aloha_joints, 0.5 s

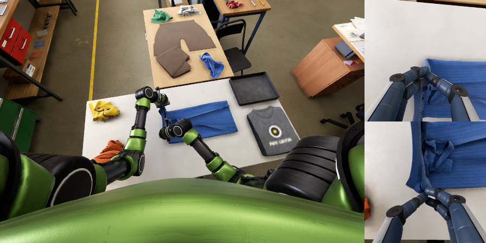R joints -41 -9 106 34 -66 112, 359 86 155, 19 10 -98, 17 -98 -7, 0, tips 0 -4 145, 12 8 146, -12 6 146. L joints -5 8 88 38 -76 96, 575 121 153, 22 2 -98, 15 -99 1, 0, tips 0 6 143, 12 -1 145, -12 4 144. Torso joints 798. Base. Head -1 66. Camera 93 0 980, 40 -1 -92, -2 -100 0
[-0.082, 0.144, 1.529, 0.657, -1.333, 1.674, 0.00, 0.000, 0.006, 0.143, 0.012, -0.001, 0.145, -0.012, 0.004, 0.144, -0.716, -0.150, 1.847, 0.590, -1.156, 1.949, 0.00, 0.000, -0.004, 0.145, 0.012, 0.008, 0.146, -0.012, 0.006, 0.146, 0.798, 0.000, 0.000, 0.000, -0.023, 1.156]

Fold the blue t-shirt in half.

[-0.263, 0.184, 1.689, 0.542, -1.315, 1.910, 0.00, 0.000, -0.017, 0.128, 0.012, 0.019, 0.133, -0.012, 0.021, 0.132, -0.484, -0.274, 2.160, 0.664, -1.353, 1.834, 0.00, 0.000, 0.025, 0.125, 0.012, -0.015, 0.134, -0.012, -0.019, 0.133, 0.798, 0.000, 0.000, 0.000, -0.023, 1.156]
